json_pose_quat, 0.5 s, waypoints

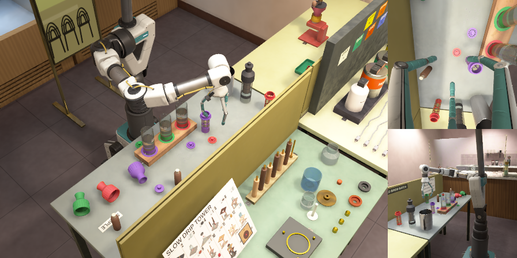R 608 -11 180, 2 1 -100, -92 40 -2, 90, tips 0 -53 200, 43 25 199, -45 26 199. Base. Camera 1445 -1083 1546, -46 50 -73, 74 67 -1
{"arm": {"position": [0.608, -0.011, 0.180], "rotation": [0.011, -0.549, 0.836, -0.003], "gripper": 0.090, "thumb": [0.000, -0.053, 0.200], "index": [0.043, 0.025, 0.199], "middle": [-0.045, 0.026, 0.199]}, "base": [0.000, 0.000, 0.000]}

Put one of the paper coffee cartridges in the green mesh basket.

{"arm": {"position": [0.607, -0.149, 0.175], "rotation": [0.018, -0.489, 0.872, -0.005], "gripper": 0.048, "thumb": [0.000, -0.029, 0.200], "index": [0.024, 0.014, 0.199], "middle": [-0.025, 0.014, 0.200]}}
